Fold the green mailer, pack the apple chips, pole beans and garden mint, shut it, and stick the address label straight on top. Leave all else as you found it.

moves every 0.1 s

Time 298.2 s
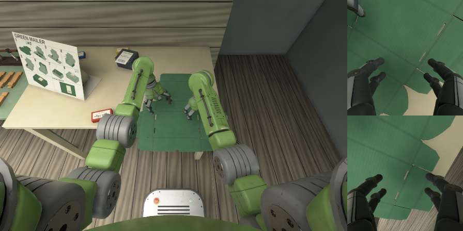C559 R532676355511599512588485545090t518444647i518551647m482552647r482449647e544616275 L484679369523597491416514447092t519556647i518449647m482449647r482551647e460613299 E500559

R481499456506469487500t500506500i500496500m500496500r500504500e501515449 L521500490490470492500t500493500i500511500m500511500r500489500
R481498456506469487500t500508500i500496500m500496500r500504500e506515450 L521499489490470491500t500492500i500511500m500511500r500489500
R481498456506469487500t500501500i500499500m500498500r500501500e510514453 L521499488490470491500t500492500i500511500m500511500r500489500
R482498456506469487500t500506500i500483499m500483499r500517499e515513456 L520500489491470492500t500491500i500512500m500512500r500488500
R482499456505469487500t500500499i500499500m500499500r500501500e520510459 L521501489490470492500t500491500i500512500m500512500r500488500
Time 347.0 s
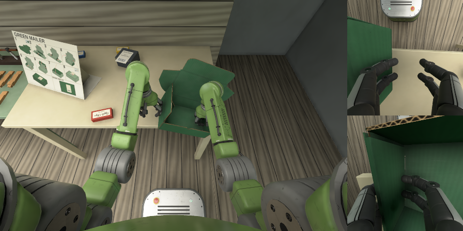C559 R541687348502600500400502501005t519481646i518502640m482500639r482480646e548629271 L474663349507600501400507499049t518537647i518472647m482469646r482537647e458626277 E500559

R498503501 Li500472500m500474501
Li500477499m500480500
Li500476499
L506506498i500477499m500481500r500501500
L503505498t500504500i500472498m500478498r500505500
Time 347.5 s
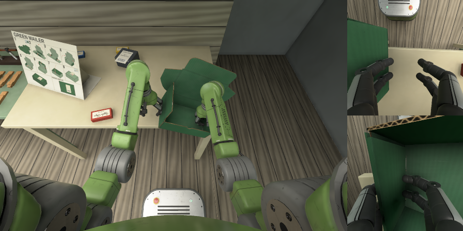C559 R541687348502600500400502501004t519481646i518502640m482500638r482480646e548629271 L474663350504600501400504499052t518535647i518467647m482463647r482535647e458626277 E500559

L498504498i500472498m500478498
R493503500500499497500 L494504498i500473497
R492503500500499493500 L491503498499501500500m500485498
R491503500499499490500e495501502 L489501498499501499500t500501500i500483497m500491498e496494497
R492503499499499489500e491499505 L488500496499502498500i500488498m500495499
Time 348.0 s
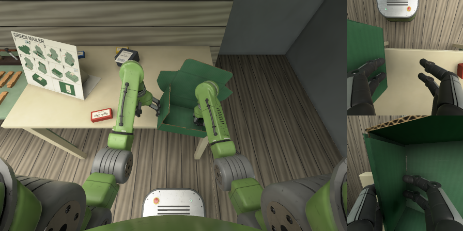C559 R540687348510600500400510501005t519482646i518503640m482502639r482482646e547630272 L468664349505600500400505501076t518539647i518447645m482447646r482539647e456626276 E500559

R494504499499500488500 L489499495499502497500i500494499m500500499
R496504499500500488500 L490499494499502496500i500499500m500504501
R496504499500500489500m500492498r500521491 L490500493499502496500i500503501m500509501
R497504499499500489500 L490501493499502496500i500505501m500511501
R497505499499500489500t500512495i500491496m500490496 L490500494499503496500i500507501m500510501
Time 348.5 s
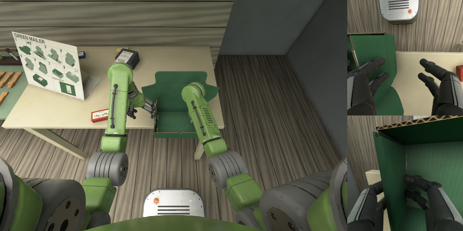C559 R538688348529596499404529500004t519484645i518504641m482504640r482485645e542629274 L464663346512599498401513505073t518539647i518450646m482456646r482539647e453625274 E500559

R498505499499500490500 L490500494498503496500i500507501
R498504499500500493500 L493500496i500507500
R499504499 Li500506500
Li500505500
hold
